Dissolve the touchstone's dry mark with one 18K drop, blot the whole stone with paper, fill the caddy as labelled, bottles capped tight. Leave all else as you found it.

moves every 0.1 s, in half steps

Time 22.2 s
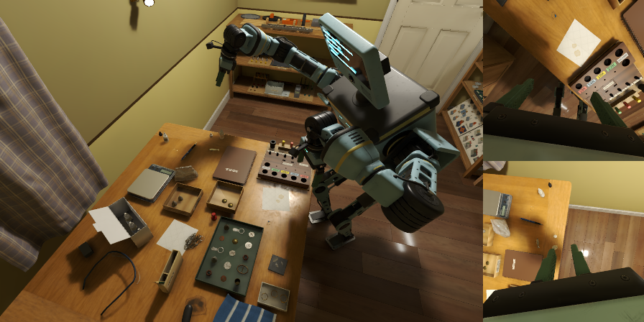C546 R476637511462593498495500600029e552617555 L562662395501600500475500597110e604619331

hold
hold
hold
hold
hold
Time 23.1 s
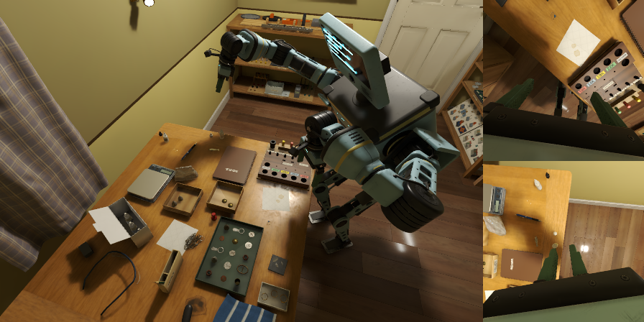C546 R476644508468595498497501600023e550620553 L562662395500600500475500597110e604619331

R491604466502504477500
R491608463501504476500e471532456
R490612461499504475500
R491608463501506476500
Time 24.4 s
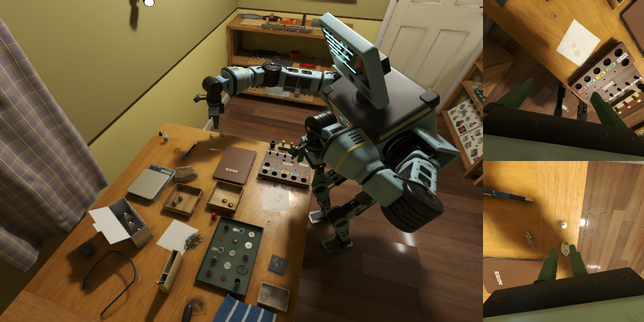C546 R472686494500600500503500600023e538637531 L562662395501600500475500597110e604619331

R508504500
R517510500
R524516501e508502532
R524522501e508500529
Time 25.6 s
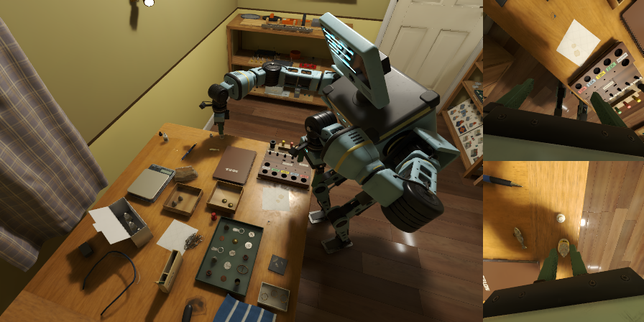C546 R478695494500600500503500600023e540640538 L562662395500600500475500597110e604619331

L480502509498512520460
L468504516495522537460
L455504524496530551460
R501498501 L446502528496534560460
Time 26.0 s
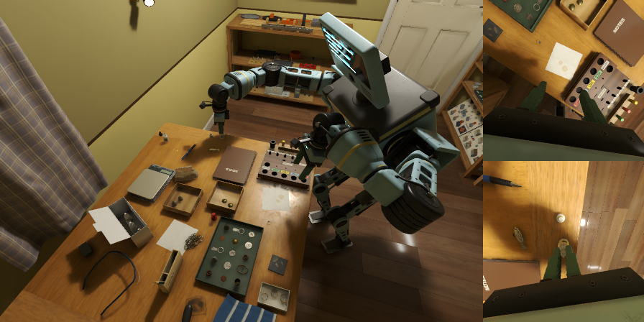C546 R478695494500600500503500600010e540640538 L554663400470595500494498600057e604620330

R501492501 L440502531497536564500
R501478499500498500500 L434500534505538565500e516534477
R504464493 L432498534510538565500e520546473
R509446484500494500500 L432496534513538565500e520562470
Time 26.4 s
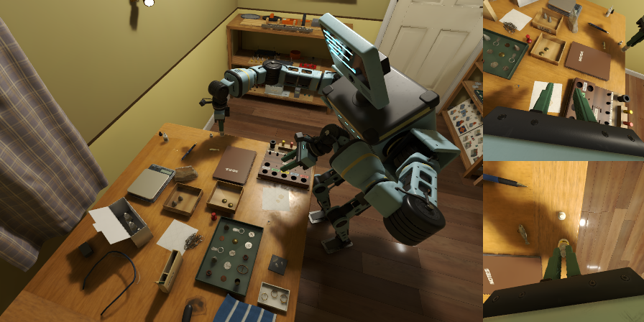C546 R478689493500600500502500600010e540638538 L539663407431570518523497597038e607627326

R515432476500490500500 L439494536516538565500
R526432461500484500500 L453494538523538563500
R540442444500478500500 L470494538527538559500
R550452426500472500500 L484494534528536554500
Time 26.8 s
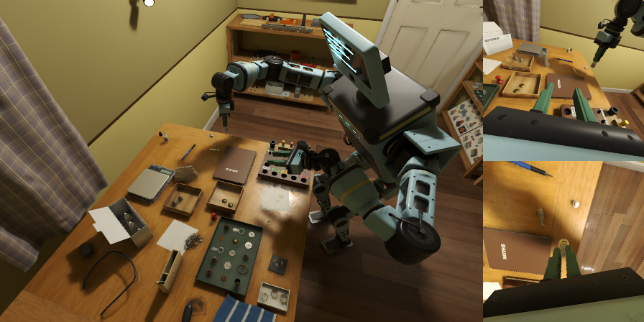C546 R485675483500600500488500599010e540632536 L531661416418530549550498586038e611644321

R559460415501468499500e496476466 L492494531527534550500
R563464405501466499500e496474455 L496498524521526539500
R568466399500464500500e496476449 L499500516516518526500
R569464398499462499500e498476443 L500500508510510515500
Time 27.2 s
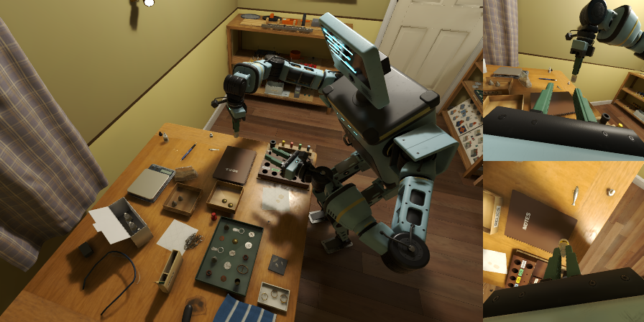C546 R499668462500600500463500593010e539627527 L530661421424502565565500576038e616663321

R571466399499462499500
R572466398499462499500
R569464398500462500500
R567466403500464500500
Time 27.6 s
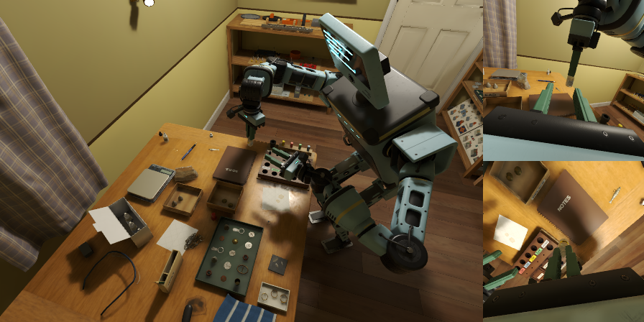C546 R514660440500600500438500578010e540623512 L530661421424500565565500576038e616666321

R564468406500464500500e516476422
R550474426500472500500e517478436
R534482450500482500500e513488454
R518492475499490499500e506496479
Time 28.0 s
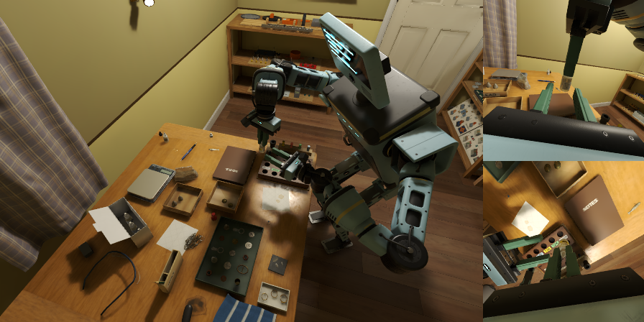C546 R524655426500600500424500565010e543619498 L530661421424500565565500576038e616666321

hold
hold
hold
L494498506500500500494
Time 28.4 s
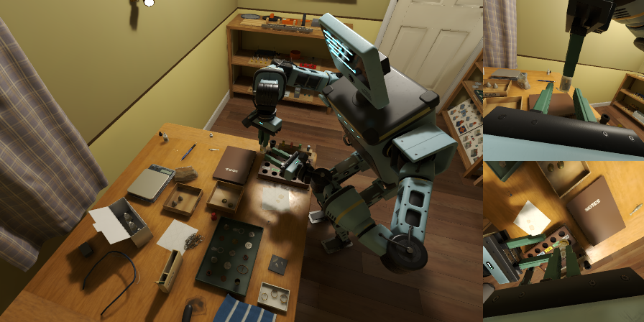C546 R524655426500600500424500565010e543619497 L530661421424500565565500576038e616666321

L490498513
L482498522
L477500525
L477500525
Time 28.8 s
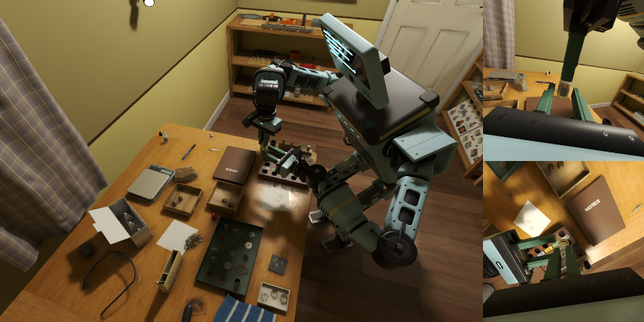C546 R524655426500600500424500565010e543619497 L526660425424500565565500576032e611667324

L477500522e469494518
L475498520e471496519
L475498520e472498518
L482502516
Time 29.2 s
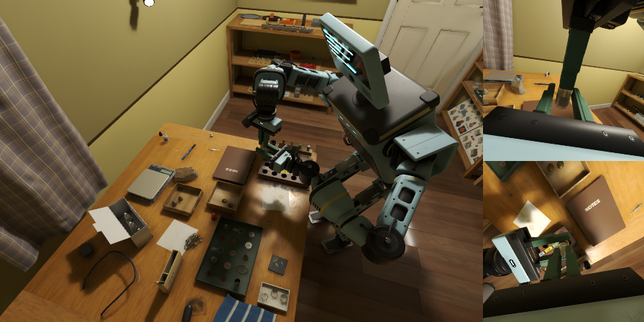C546 R524655426500600500424500565010e543619497 L521660430424500565565500576032e605666328

L488500510
L494498506
hold
hold
L500500500500500500497
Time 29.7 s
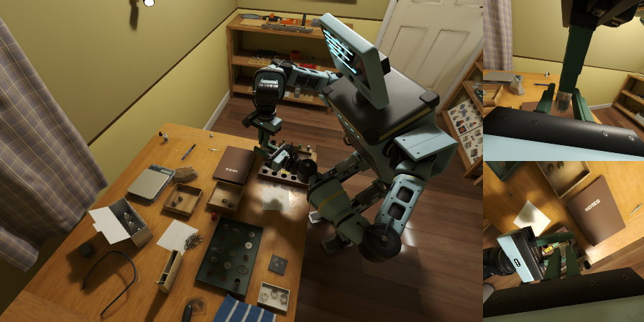C546 R524655426500600500424500565010e543619497 L520660431424500565565500576032e603666329

L500500500500500500496
hold
L500500500500500500497
hold
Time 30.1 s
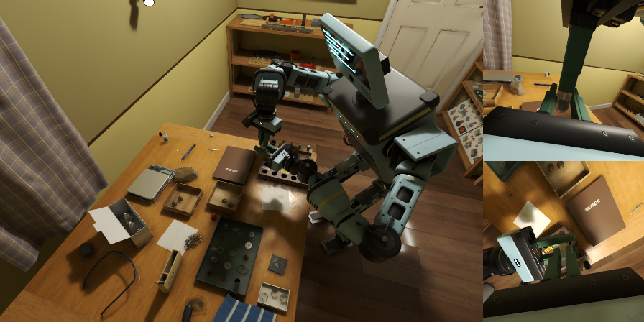C546 R524655426500600500424500565010e543619497 L520660431424500565565500576025e603666329

L500500500500500500497
hold
L500500500500500500497
hold
hold
L500500500500500500496
L500500500500500500509
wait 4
R500500500500500500520
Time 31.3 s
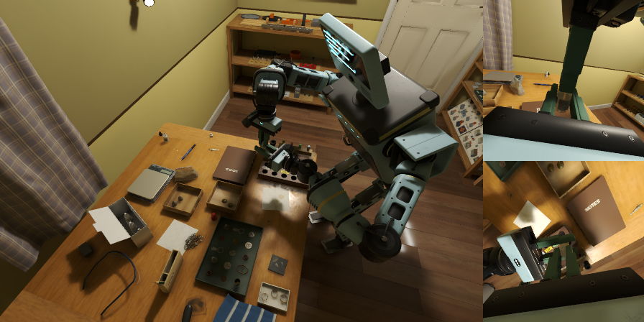C546 R524655426500600500424500565010e543619498 L520660431424500565565500576023e603666329

hold
hold
hold
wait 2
R500496500
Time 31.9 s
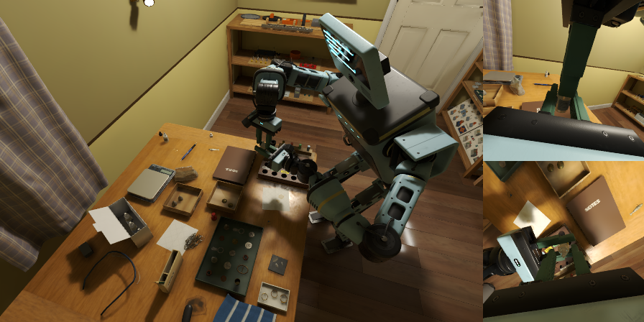C546 R524655426500600500424500565030e543619498 L520660431424500565565500576023e603666329

R500490500
R500478500
R499466501
R489462512
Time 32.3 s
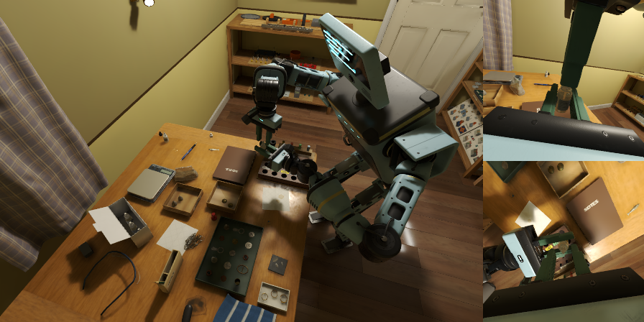C546 R524651426500600500424500565030e544617497 L520660431424500565565500576023e603666329

R474466528
R456480549500502500500
R440498570500504500500
R429514581500508500500e487510560
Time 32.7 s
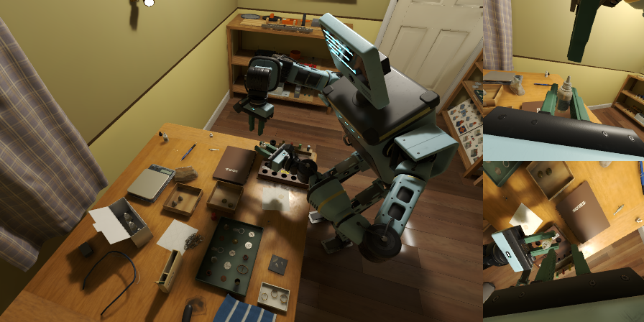C546 R517646434500600500425500566030e543616503 L520660431424500565565500576023e603666329

R424526585500512500500e487510557
R427530583500512500500
R427532583500512500500
R440526570501512501500
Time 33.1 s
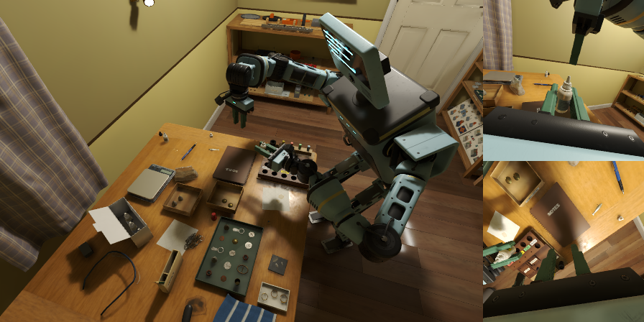C546 R499652454500600499431501572030e541620514 L520660431424500565565500576023e603666329

R457520548501508501500
R478510526500504500500
R490504510
hold
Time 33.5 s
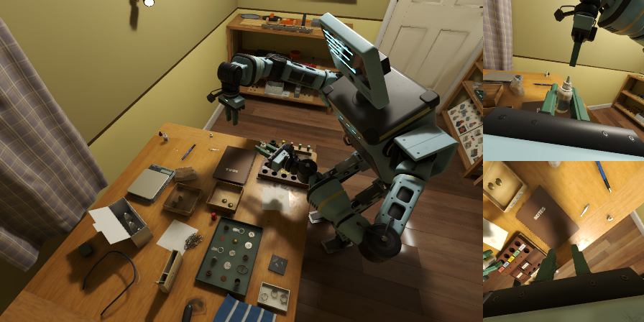C546 R493655461500600499434501575030e540622518 L520660431424500565565500576023e603666329

hold
hold
hold
hold
Le503520506
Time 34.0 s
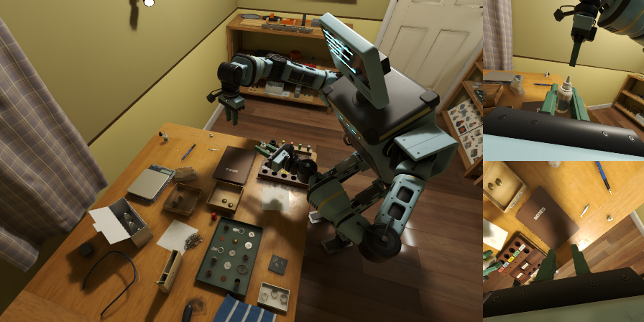C546 R493655461500600499434501575030e540622517 L520660431424500565565500576023e603666329

Le507540510
L500502500e509548514
Le507550515
Le508552518
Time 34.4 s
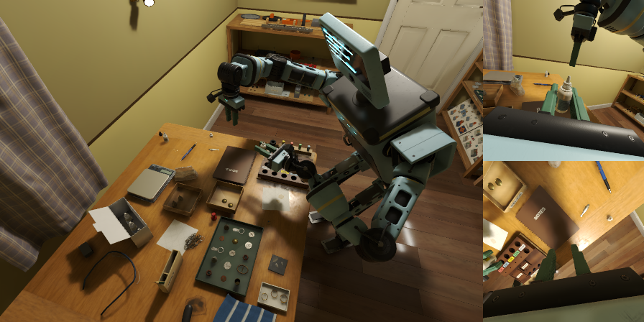C546 R493655461500600499434501575030e540622517 L520660431424500565565500576023e604675332

L500502500e509552522
L501500501500500500500e508552527
Le509556531
L500502503e509558537
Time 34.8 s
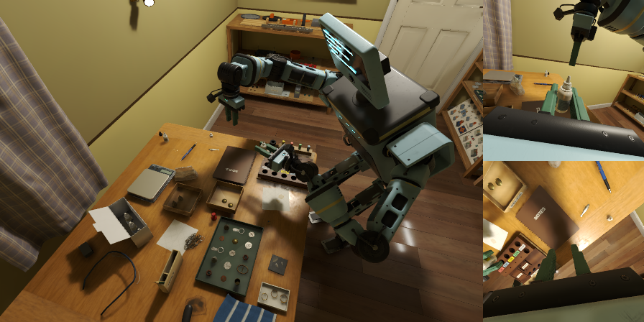C546 R493655461500600499434501575030e540622517 L520660431424500565565500576023e606687337

L499502501500500500500e508558541
Le510560548
L500500500e510558553
R493508507500504500500 L501502490500500494500e511540535
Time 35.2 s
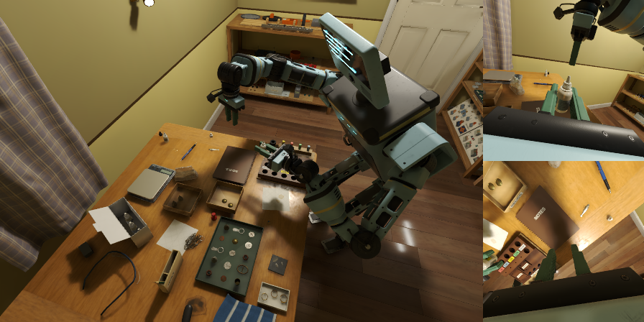C546 R493655461500600499434501575030e540622517 L520660431424500565565499576023e608699347

R484520520500508500500 L501506473503498489500
R466540539500516500500 L498510443508494477500
R449558557500526500500 L499516414512492464500
R437572570500532500500e495532523 L500518395513490457500e520478464
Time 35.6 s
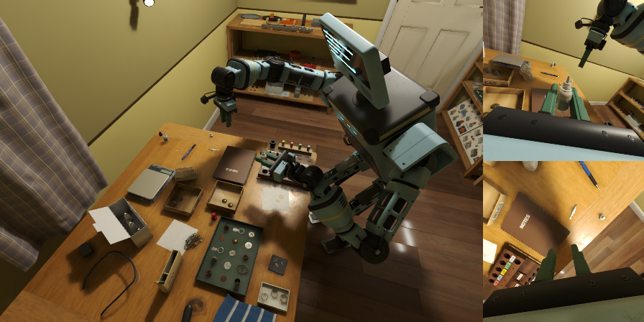C546 R485665470501600499446501584030e539626521 L519663416422512562560482578023e613698343

R435574571501532501500e495530517 L501518391513488454500e532458440
R433576574501532501500 L503522387513484454500e536444433
R434574573500532500500 L503520384513482454500
R441572565500528500500 L501524388514480456500
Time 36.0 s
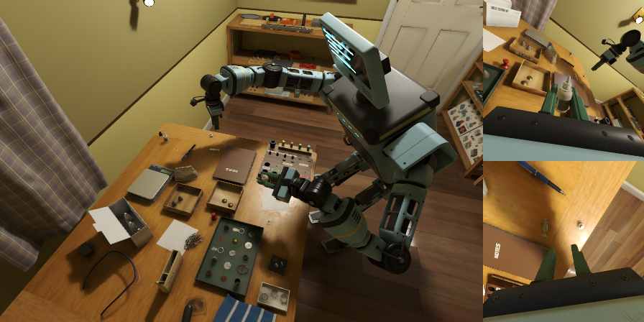C546 R470681486501600500468501595030e538634522 L520668392423533555540456581023e620689331

R452566554501520501500 L501522388513478457500
R466556539501514501500 L503522387513478457500
R475548526501508501500 L504522385512476459500
R483534515 L503526387513474463500
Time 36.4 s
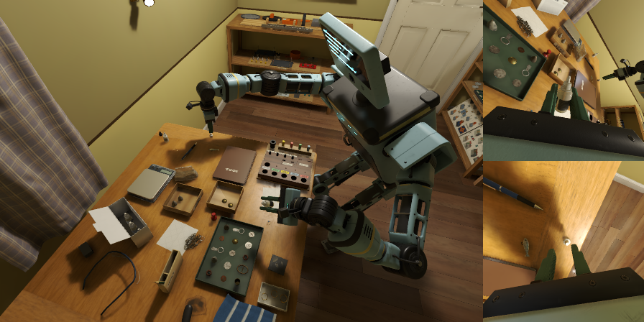C546 R463693494501600500476500597030e537641516 L520673368428552547509441580023e625682324

R490522510499502501500 L503528390516476468500
R494512506 L503530392521478475500
R497506503500500500500 L503534395522478480500
L500538404524480484500
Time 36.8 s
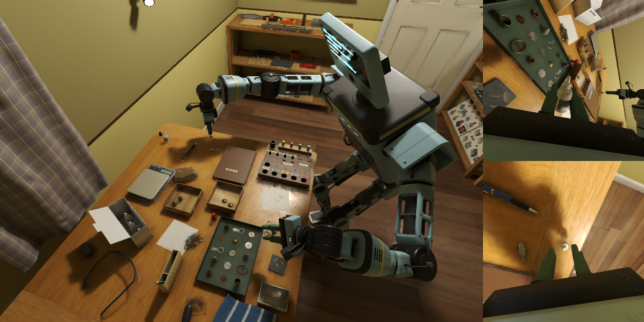C546 R462695495500600500477500597030e537642515 L520679347431557544487430571023e629679321

L499544414521482487500
L500542439514486491500
L501534467507492496500
L500520489
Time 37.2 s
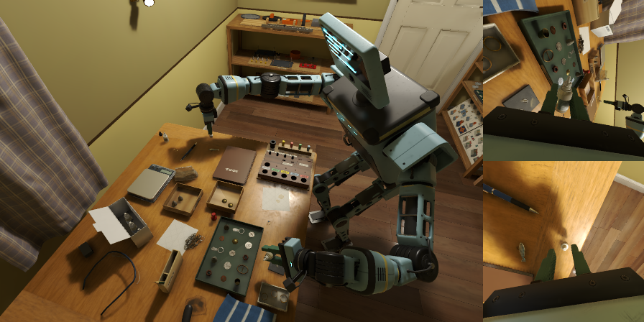C546 R462695495500600500477500597030e537642514 L520688334431557544475424560023e631680321

L500508497
hold
hold
L509504511504496496500
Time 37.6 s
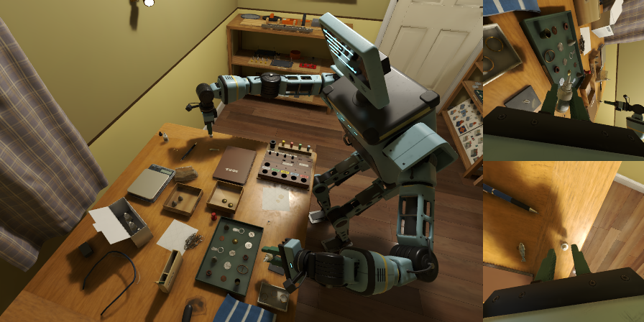C546 R462695495500600500477500597030e537642514 L521689333430557543475424560023e631681321

L520508522510492493500
L533514532515488490500e542500490
L541518539518486490500
L542520543519484488500
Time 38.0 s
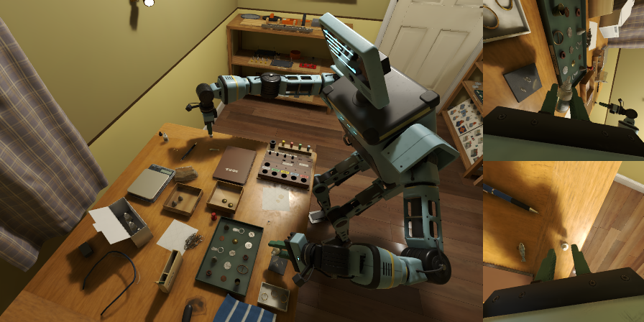C546 R462695495500600500477500597030e537642514 L528692341431558543463420548023e639681320

L536516540519484488500
L522510526521484487500
L506506514525480485500
R500500500 L494500506532474481500
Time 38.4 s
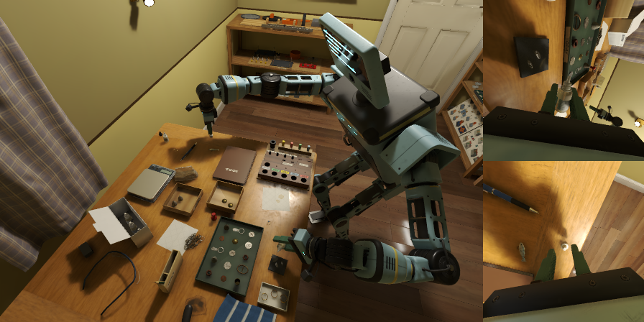C546 R462695495500600500477500597030e537642514 L532694345431558543449418527023e645681319

L489500503540466475500
L486500500545464473500
L486502500545462473500
L486502498543462475500
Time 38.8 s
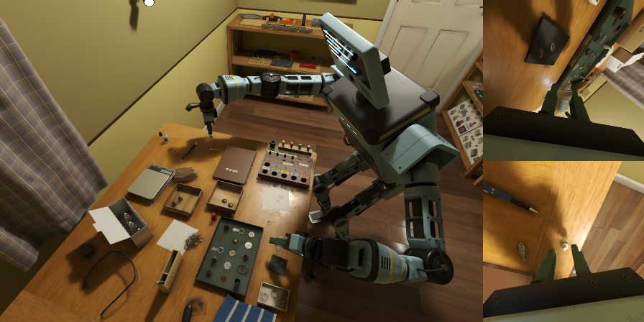C546 R462695495500600500477500597030e537642514 L529694346431557544432429485023e642682320

L486504495543464475500
L486506492545464473500
L484506491545462473500
L486506489543462472500
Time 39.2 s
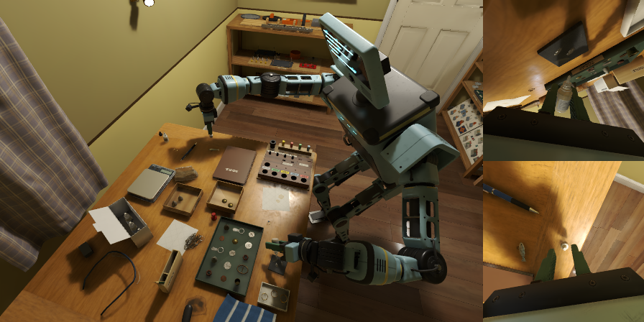C546 R462695495500600500477500597030e537642514 L526695344431557544428451450023e639684321

L486506489543464472500
L485504486543464475500
L485504483543464475500
L490504485535470478500
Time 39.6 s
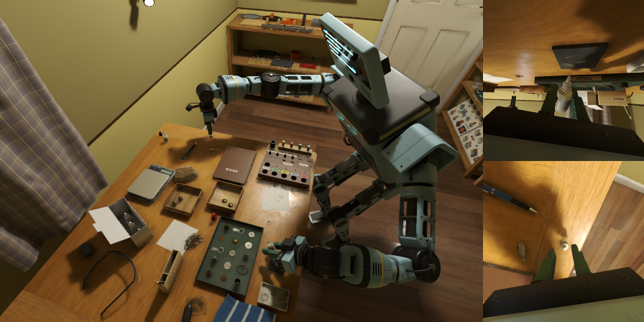C546 R462695495500600500477500597030e537642514 L523696341431557544441490420023e636685322

L493504490525478485500
L497502494513488493500
hold
hold
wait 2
